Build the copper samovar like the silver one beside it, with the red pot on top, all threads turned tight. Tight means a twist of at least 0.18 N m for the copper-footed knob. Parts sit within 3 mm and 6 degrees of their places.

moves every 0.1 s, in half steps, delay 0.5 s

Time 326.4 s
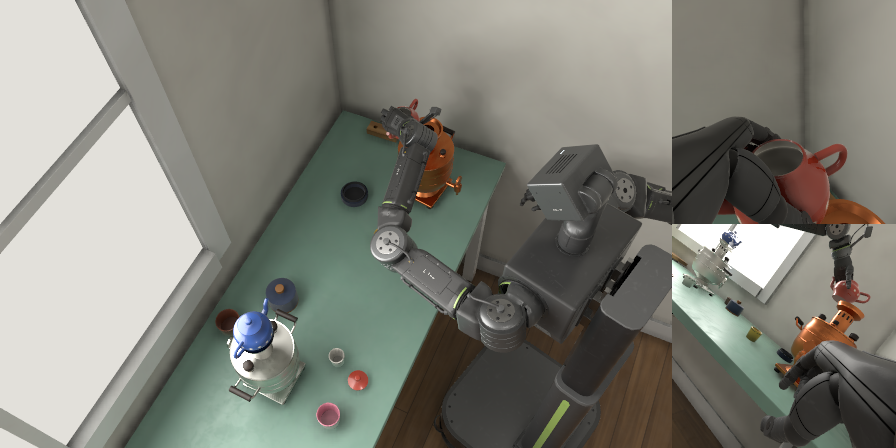C557 R610921526445583493416446509019t513517604i513562605m505536563r491534555l482533550e694865478 L524847557526577559580516443081t513509603i517414605m503411605r489413602l476417589e510833448

hold
hold
Lt496483502r502508501
hold
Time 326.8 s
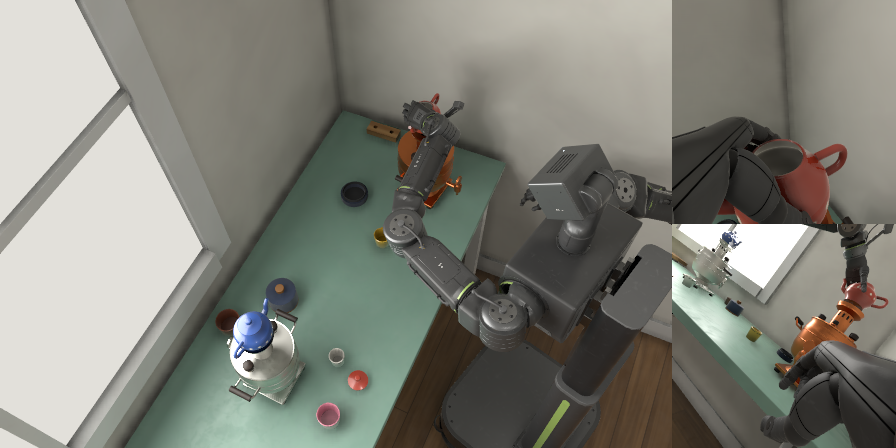C557 R610921526445583493416446509019t513517604i513562605m505536563r491534555l482533550e694865478 L535850561526577558580516442081t513509603i517414605m503411605r489413602l476417589e514829452

hold
L498496494
hold
hold
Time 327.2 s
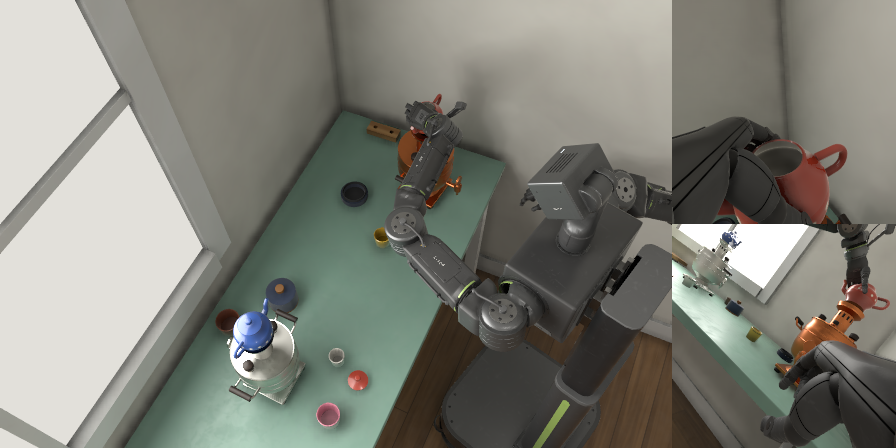C557 R610921526445583493416446509019t513517604i513562605m505536563r491534555l482533550e694865478 L536851561526577558580516442081t513509603i517414605m503411606r490413603l476417589e514829452

L501496496
L501496496
hold
Lt498482502r500509502
hold
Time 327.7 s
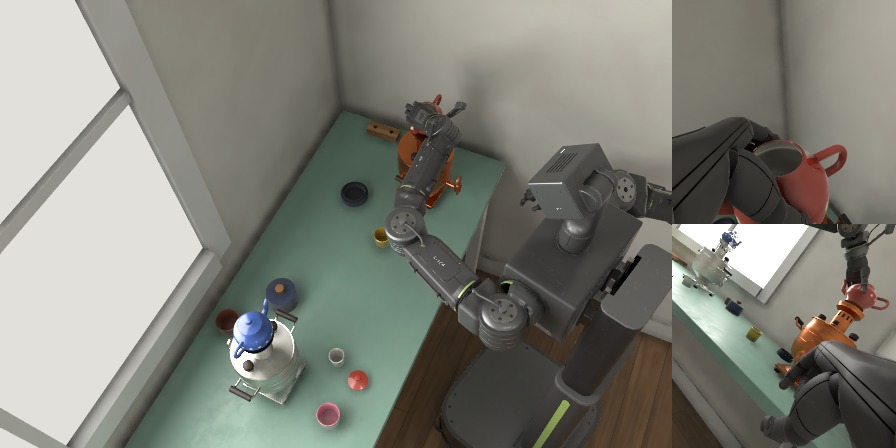C557 R610921526445583493416446509019t513517604i513562605m505536563r491534555l482533550e694865478 L535850561526577558580516442081t512509603i517415605m503412606r490412602l476417589e514829452

L501498496
L501502497499502503500e500490500
L503506497e501486502
L503508497e501484502
L503508497498500501500e503486501
L501508496498500501500
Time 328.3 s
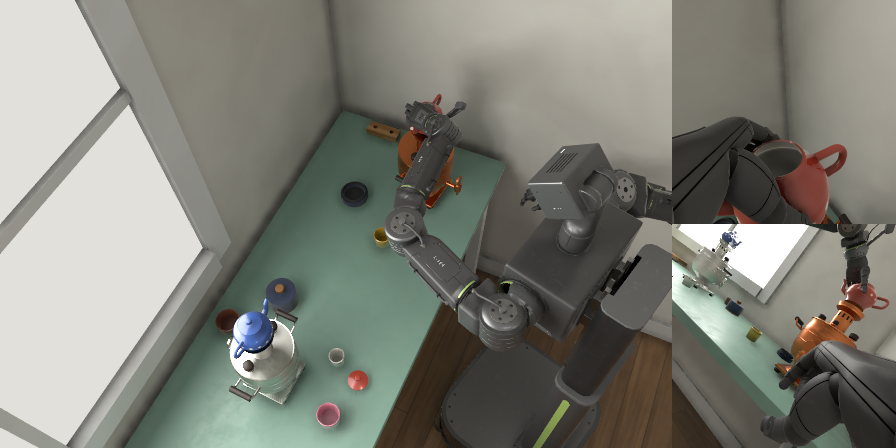C557 R610921526445583493416446509019t513517604i513562605m505536563r491534555l482533550e694864478 L536850561526577558580516442081t512509603i517415605m503412606r490413603l476417589e514829451

L501506496
L501504496
L501504496
L501504497
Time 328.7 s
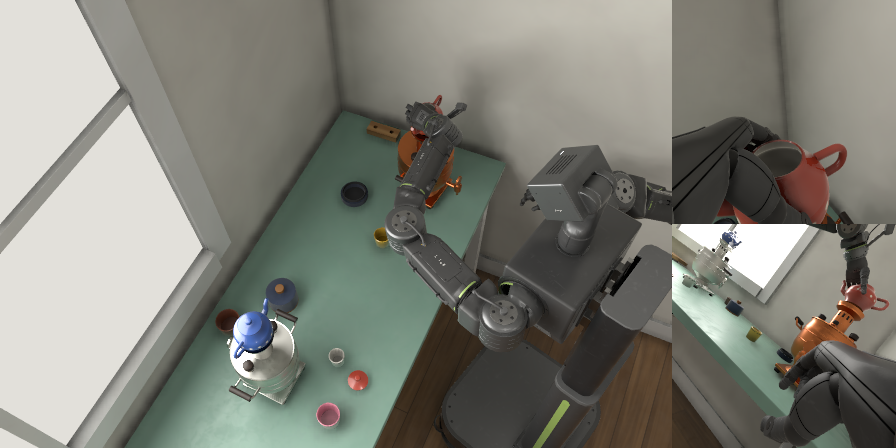C557 R610921526445583493416446509019t513517604i513562605m505536563r491534555l482533550e695865478 L536852561526577558579517442081t512509603i517415605m503412606r489413603l476417589e514827452

L501504496
L499504496
L499504496
L499506496
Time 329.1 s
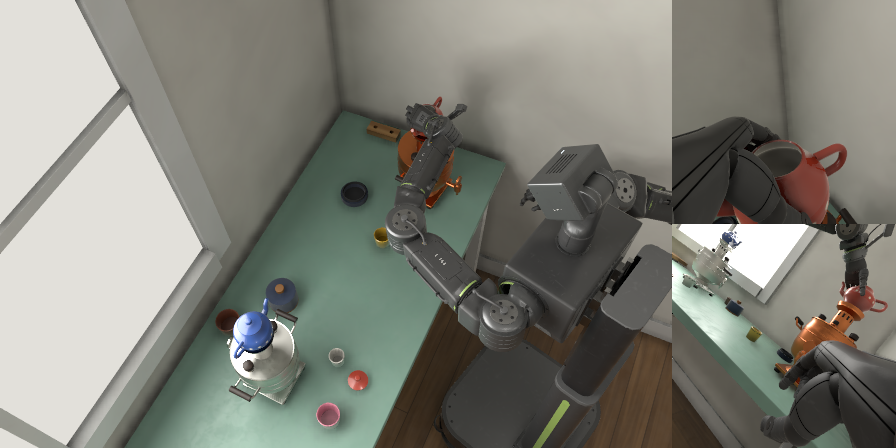C557 R610921526445583493416446509019t513517604i513562605m505536563r491534555l482533550e694865478 L536853561526578557579517441081t512509603i517415605m503412606r489413603l476417589e514827452

L501506496
L501506496
L501504497i499513503m502514501r501508502
hold
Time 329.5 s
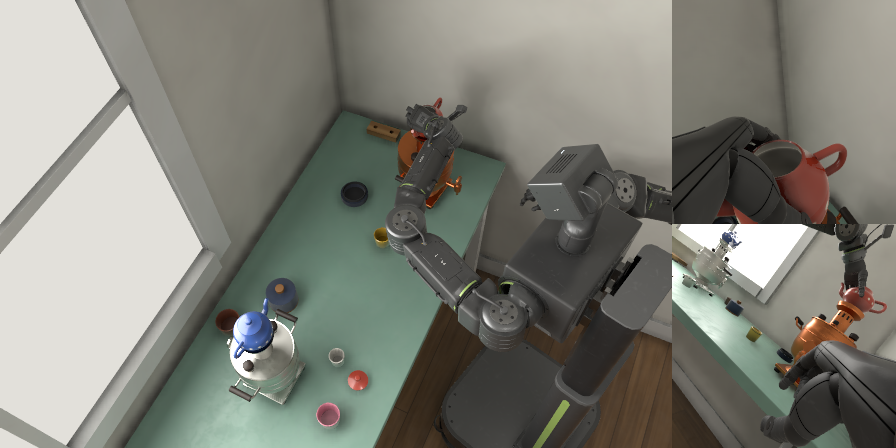C557 R610921526445583493416446509019t513517604i513562605m505536563r491534555l482533550e694865478 L536854561526578557579517441081t512509603i517415605m503412606r489413603l476417589e514827452

L501500496
hold
hold
Lr501507501
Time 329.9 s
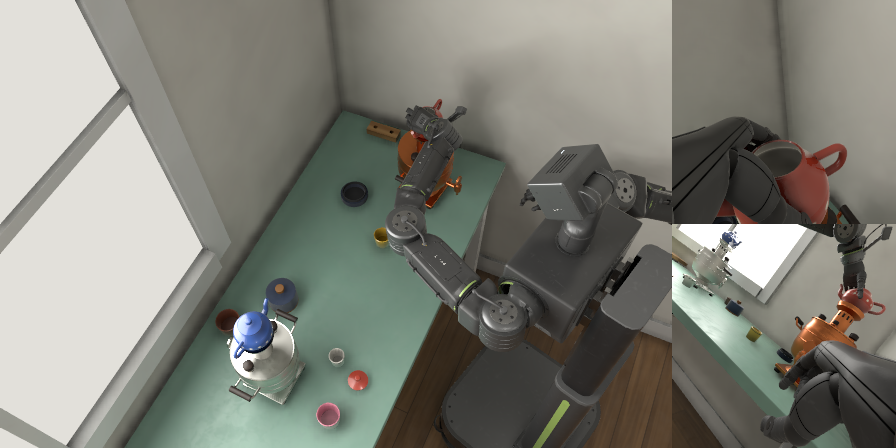C557 R610921526445583493416446509019t513517604i513562605m505536563r491534555l482533550e694865478 L536855561526578557579517441081t512509603i517414605m503412606r489413603l476417589e514828452

hold
L499498498
hold
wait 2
Lt499490502i499507502m501508501r501504501
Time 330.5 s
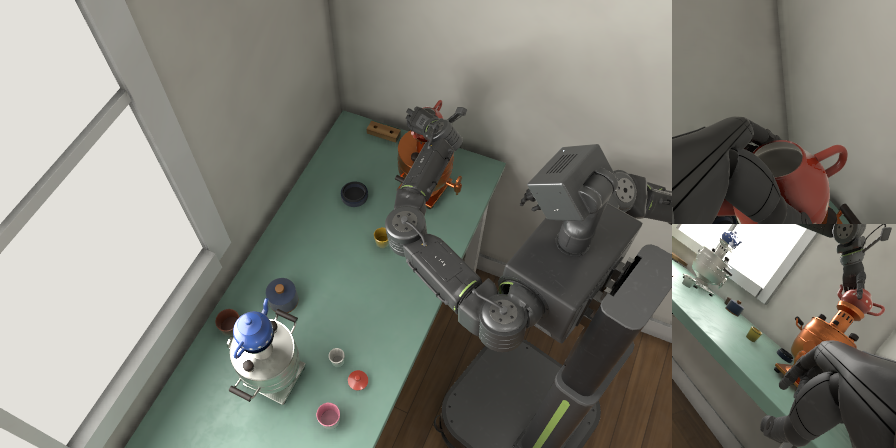C557 R610921526445583493416446509019t513517604i513562605m505536563r491534555l482533550e694865478 L536856561526578557579517441081t512509603i517415605m503412606r489413603l476417589e514829452

Lt500499500i500501500m500501500r500501500
Lt500501500i500499500m500499500r500499500l500499500
Lt500501500i500498499m500498499r500498499l500498499
Lt500501500i500497499m500497499r500497499
Li500496498m500497498r500497498l500498499
Lt500505498i500488494m500492496r500492496l500491494
Lt500511493i500483489m500487491r500486492l500488491
Lt501515490i500480486m500487491r500485490l499485488
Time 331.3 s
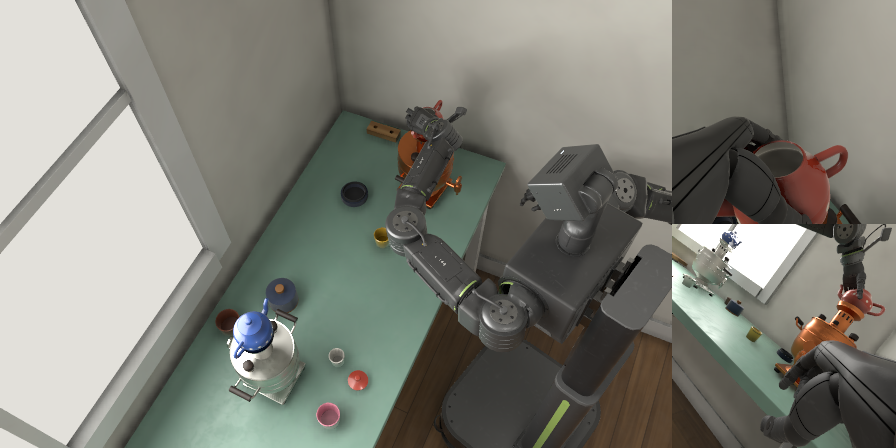C557 R610921526445583493416446509019t513517604i513562605m505536563r491534555l482533550e694865478 L536856561526578557579517441081t513513602i518414605m503411606r489412603l476417588e514829452

Lt502509493i500488491r500491494
Lt502502497i500497497m500497498r500497498
Lt500499500
Li500503502
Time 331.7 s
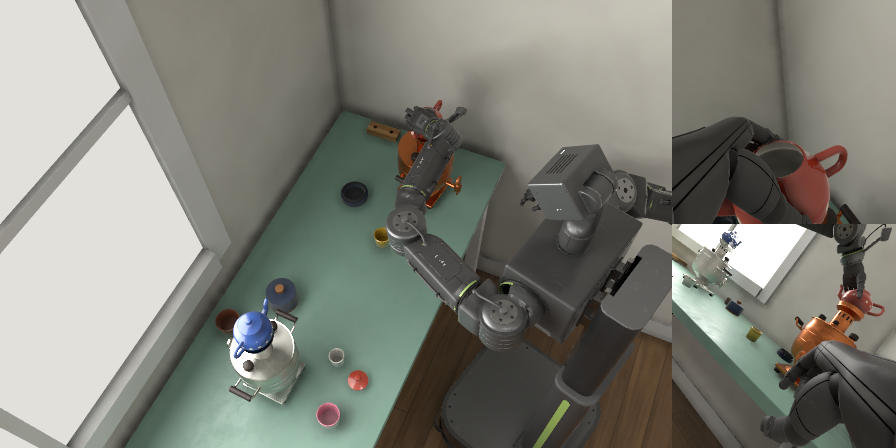C557 R610921526445583493416446509019t513517604i513562605m505536563r491534555l482533550e694865478 L536856561526578557579517441081t512516601i517409603m503405603r489406600l477413586e514829452

Li500501501
L501498496t499500500
L502500495
L504500494
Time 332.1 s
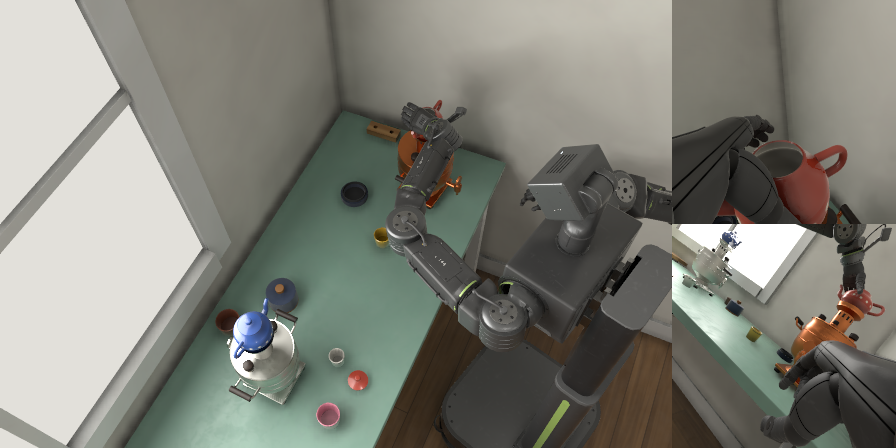C557 R610921526445583493416446509019t513517604i513562605m505536563r491534555l482533550e694865478 L536856561526578557579517441081t514527593i518394593m503395595r489395593l476401577e514829452

L504500494l500498498
L502492489
L495478479
L486460465
L476442449
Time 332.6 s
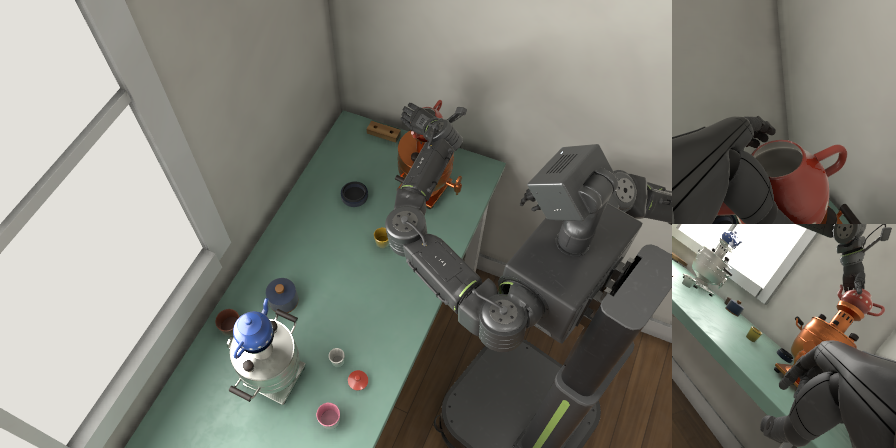C557 R610921526445583493416446509019t513517604i513562605m505536563r491534555l482533550e694865478 L536856561526578557579517441081t513526594i517396594m503395595r489395593l476401577e514829452

L471434440
L474436441e455468461
L479450452e465468465
L488470470e481478481
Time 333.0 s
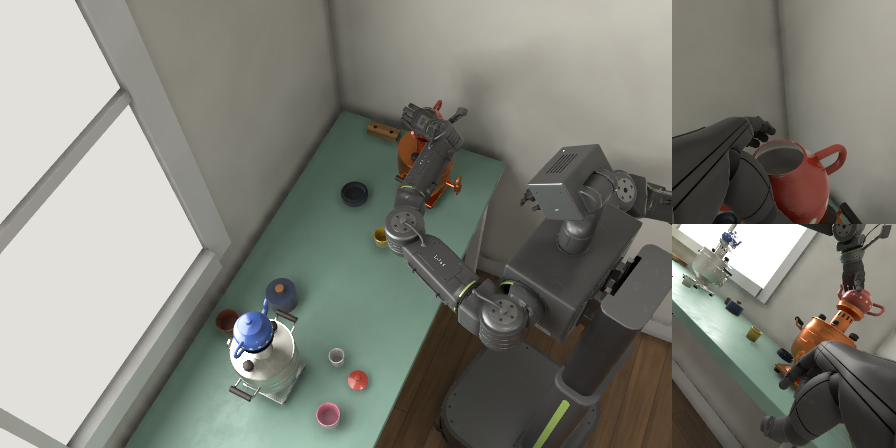C557 R610921526445583493416446509019t513517604i513562605m505536563r491534555l482533550e694865478 L536854559526578557579517441081t513526594i517396594m503395595r489395593l476399575e512828450

hold
hold
hold
hold
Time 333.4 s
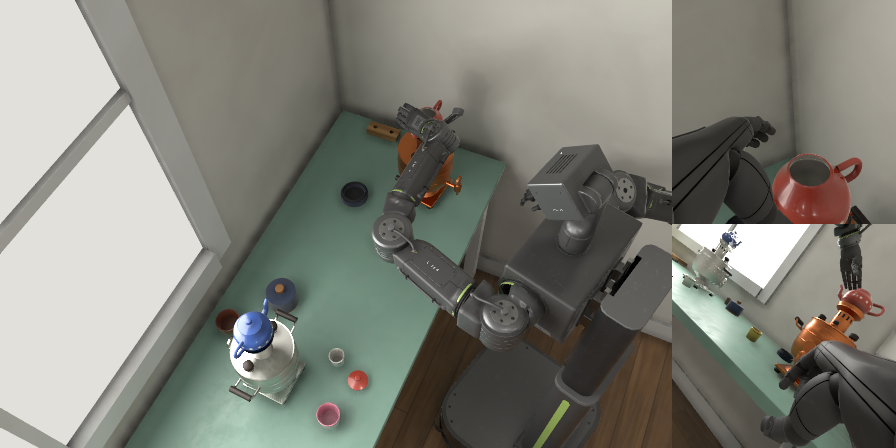C557 R610921526445583493416446509019t513517604i513562605m505536563r491534555l482533550e694865478 L532844550526578557579517442081t513526594i517396594m503395595r489395593l476399575e505823444

hold
Re498500501 Le504534505
Le511566509
L501498496e524600515
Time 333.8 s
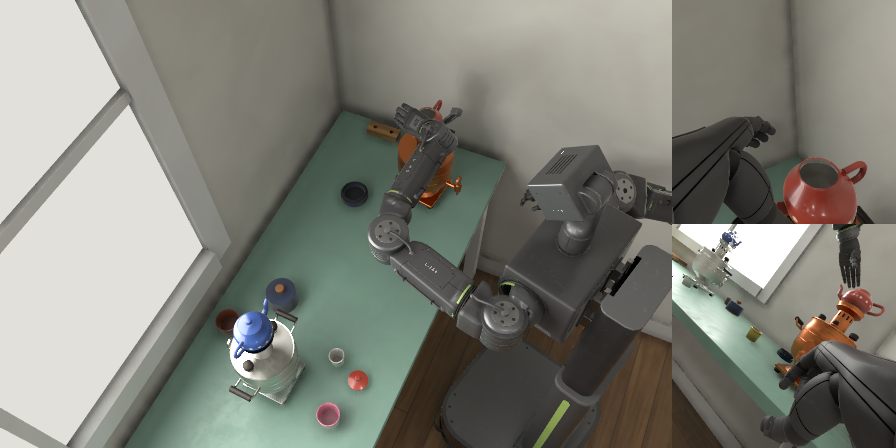C557 R610921526445583493416446509019t513517604i513562605m505536563r491534555l482533550e695865478 L531843549526578557579517441081t513526594i517396594m503395595r489395593l476399575e504822443

Le535610516
Le546612516
Le557606519
L497502497e555584517
Le540554512
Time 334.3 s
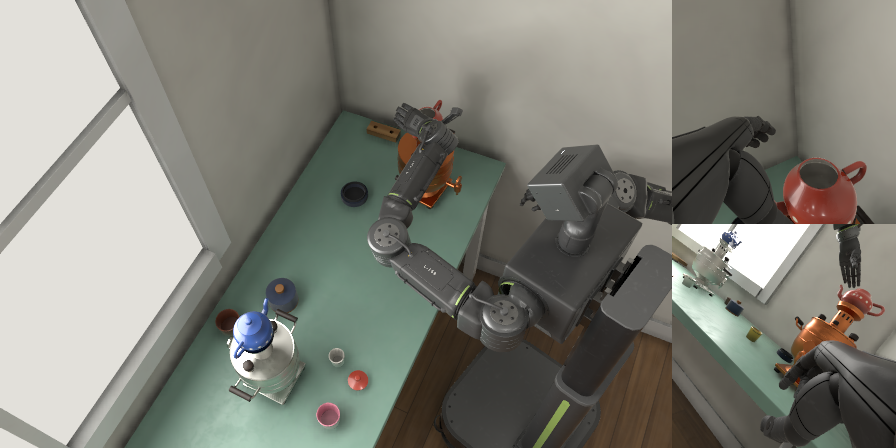C557 R610921526445583493416446509019t513517604i513562605m505536563r491534555l482533550e694865478 L531842549526578557579517441081t513526594i517396594m503395595r489395593l476399575e505829444

hold
hold
L499498496
hold
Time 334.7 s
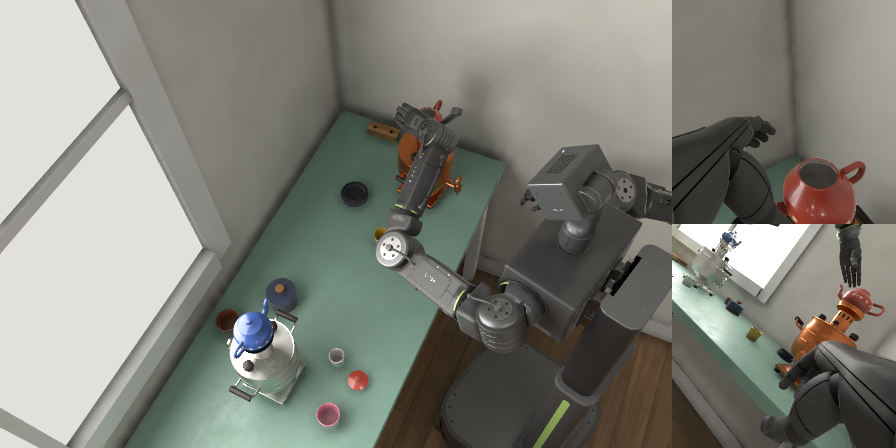C557 R610921526445583493416446509019t513517604i513562605m505536563r491534555l482533550e694865478 L531842549526578557579516441081t513526594i517396594m503395595r489395593l476399575e512846446

hold
Lt500499500m500501501
Lt500497502i499504503m500514504r500506502l500501501
Lt500492506i497509507m500545499r500530506l501514510
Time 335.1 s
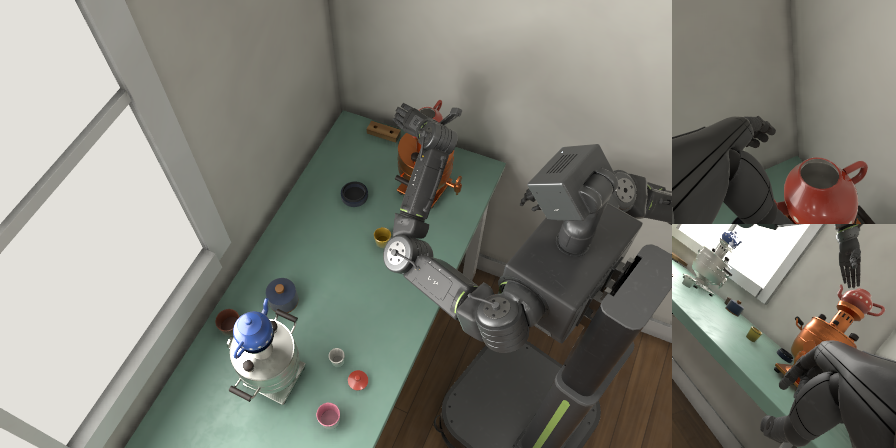C557 R610921526445583493416446509019t513517604i513562605m505536563r491534555l482533550e694865478 L531843549526578557579517441081t513526594i517396594m503395595r489395593l476399575e515849447

Lt501488508i496513508m501559481r501563487l504545512
Lt500488507i496512507m502551464r502562467l506564490
Lt501491504r503540461l505553468
Lt500495502m501509483r502512475l503526465
Lm501502494l501504480
Lt499500500r500501495l501500493
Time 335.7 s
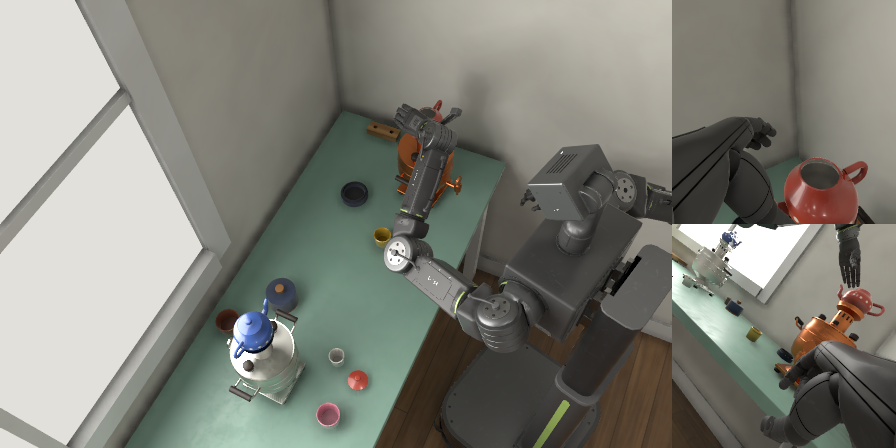C557 R610921526445583493416446509019t513517604i513562605m505536563r491534555l482533550e694865478 L531843549526578557579517441081t513521598i516400599m503424599r489413598l476407581e515849447

L492502488t499490501i500505501r500500496l501500497
L473512471t499488501i500511501e472508474
L454522452t500488501i500512501l500500499e457518454
L439532439t500488500i500508499
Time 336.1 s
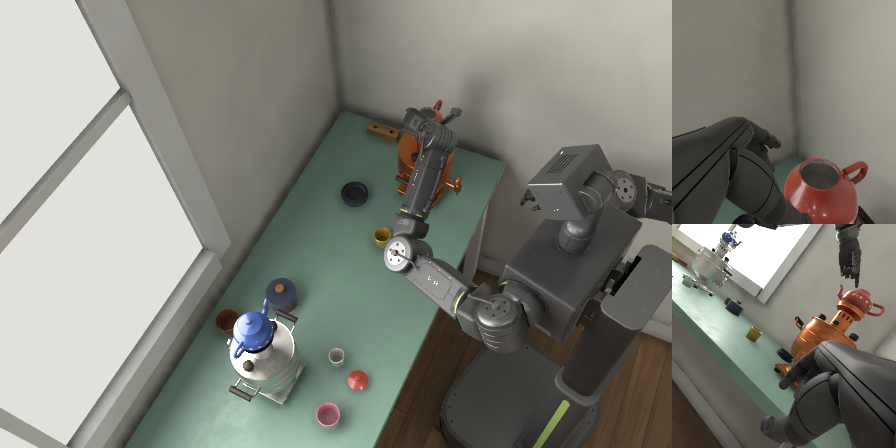C557 R610921526445583493416446509019t513517604i513562605m505536563r491534555l482533550e694865478 L531843549526578557579517441061t513511603i513412604m505463564r492466560l482468555e515849447

L427538428t500488500i500508499
L418544416501500497500t500497500i500501500
L411548406t501489499i501510500m500500499r500500498l500500499
L409552400503500497500t500498500i500504500m500501500r500500499l500499500e449544382
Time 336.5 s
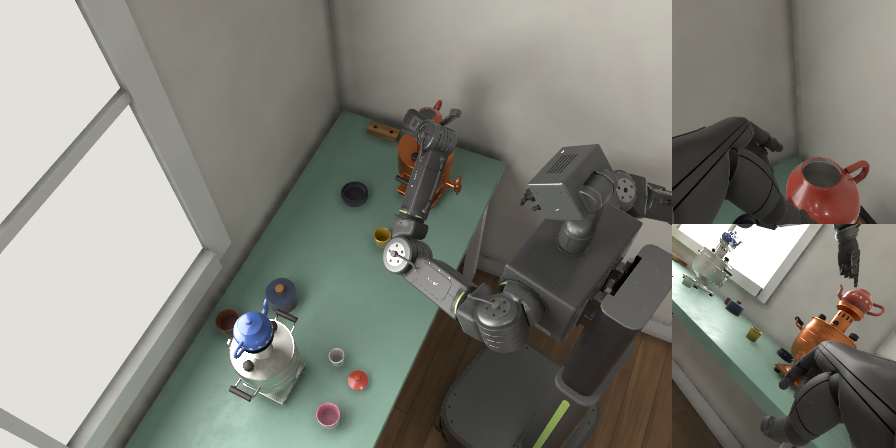C557 R610921526445583493416446509019t513517604i513562605m505536563r491534555l482533550e694865478 L529844547526578557579517441047t512501604i513421606m505463562r492467556l482468550e512850444

L407554396503500497500t500494500i500507500e453538375
L409554394505500496500t500501500i499500500r500500501
L412554391505500496500t500501500
L416556389505500496500l500501500
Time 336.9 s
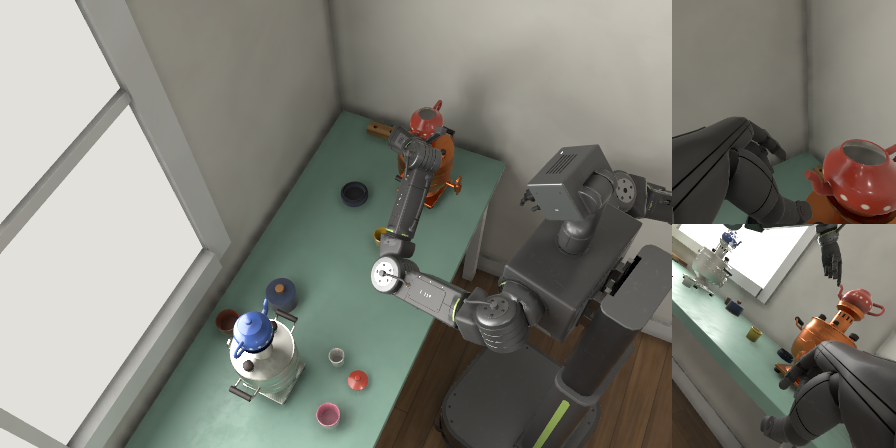C557 R610921526445583493416446509019t513517604i513562605m505536563r491534555l482533550e694865478 L518850536526577558579516442033t513491605i513428606m505463562r492466556l482467550e504857430

L419556386506500494500i500499500
L423558385508500493500
L426560382508500493500e497498355
L431560380510498492500e503488355
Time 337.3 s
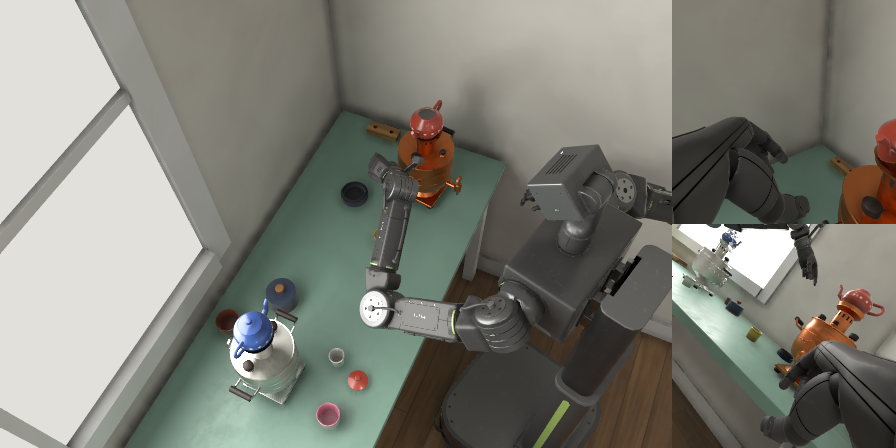C557 R610921526445583493416446509019t513517604i513562605m505536563r491534555l482533550e694865478 L503858520528576559580516442025t513486604i513435606m505464562r492467555l482467550e497863410

L437560378509496490500
L443560376509494490500
L450562373509494490500
L458562371509490490500
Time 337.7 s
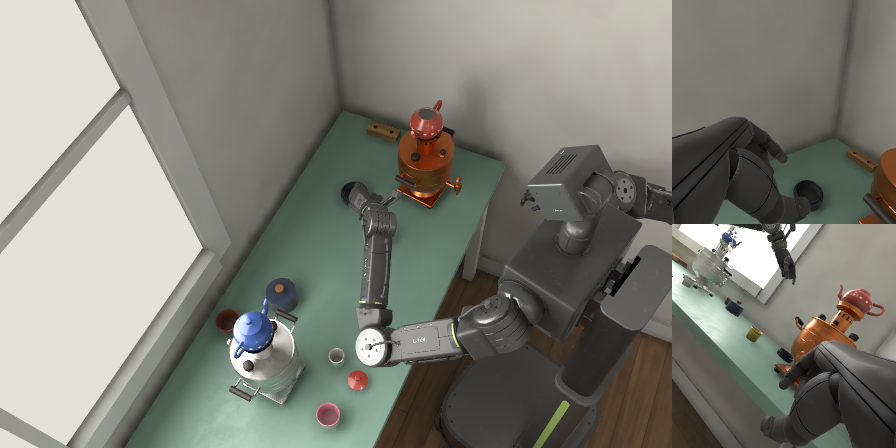C557 R610921526445583493416446509019t513517604i513562605m505536563r491534555l482533550e694865478 L491867503530572562580516443027t513488604i512434606m505464562r492467556l482468550e495866388

L467564367508488491500
L476564367506484492500
L486564365504480492500
L495564367502474493500
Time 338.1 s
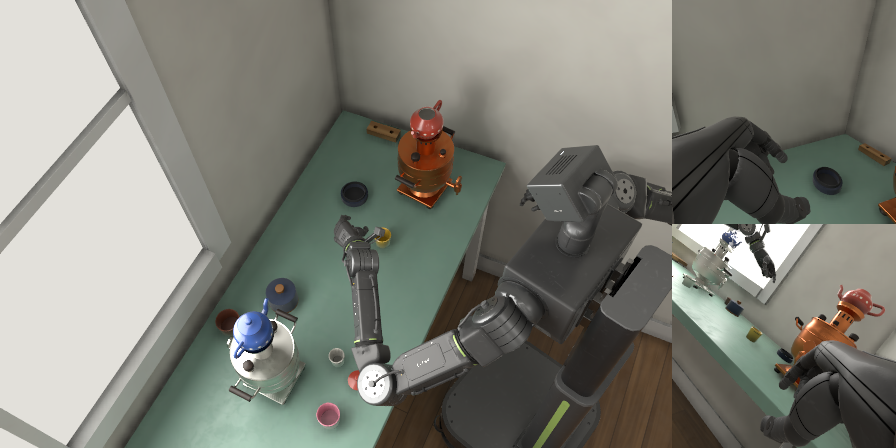C557 R610921526445583493416446509019t513517604i513562605m505536563r491534555l482533550e694865478 L480877484532567567582515445027t513488604i512433606m505464562r492467556l482468550e498862365

L503564368500470494500
L512564369496466495500
L515564366492460496500
L517566365490456495500
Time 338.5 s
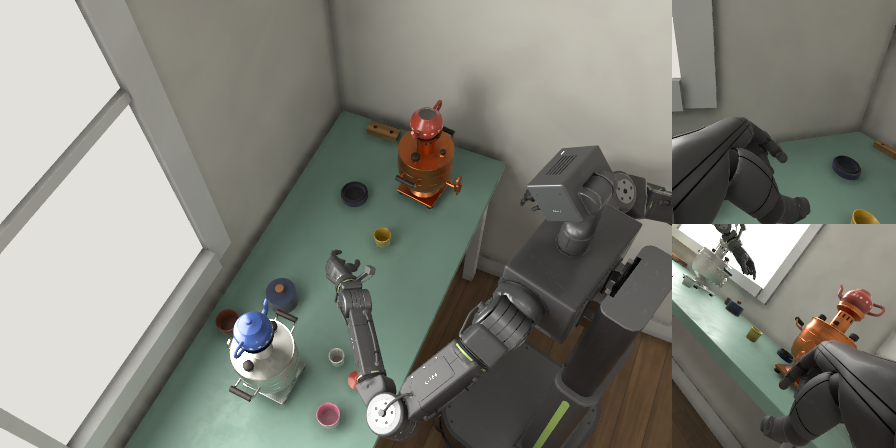C557 R610921526445583493416446509019t513517604i513562605m505536563r491534555l482533550e694865478 L475887463530563572587513452027t513488604i512433606m505464562r492467556l482468550e504855347

L519566363487452494500
L520568362487450494500
L521568364487450494500
L519572364489450493500
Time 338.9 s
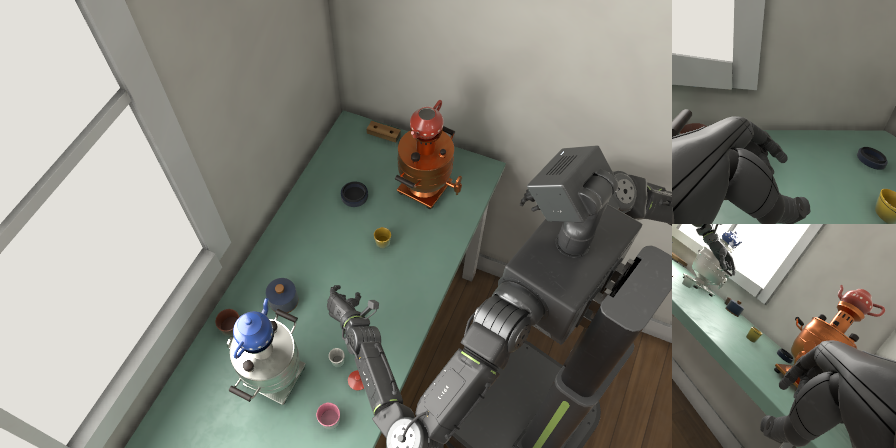C557 R610921526445583493416446509019t513517604i513562605m505536563r491534555l482533550e694865478 L475897443521562576593510466027t513488604i512433606m505464562r492467556l482468550e518856334

L514572368491454492500
L509574372493460492500
L504568387496468493500
L499558405496476495500
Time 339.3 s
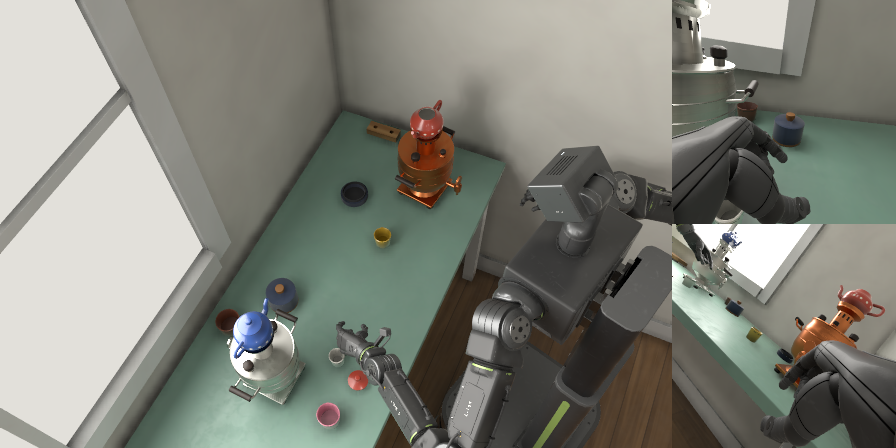C557 R610921526445583494416446509019t513517604i513562605m505536563r491534555l482533550e694865478 L478907423505565576599506489027t513488604i512433606m505464562r492467556l482468550e542863326

L498542433499484496500
L499524460
L498512482
hold
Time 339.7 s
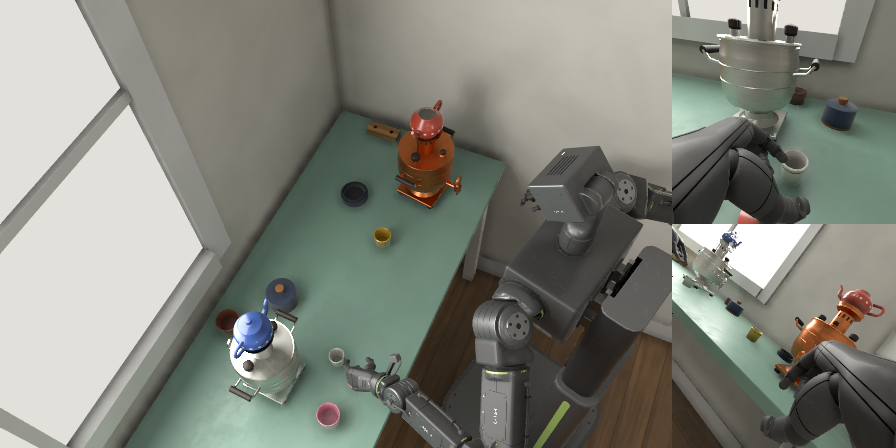C557 R610921526445583494416446509019t513517604i513562605m505536563r491534555l482533550e694865478 L480918402490569572599502512027t513488604i512433606m505464562r492467556l482468550e560865325

hold
hold
hold
hold
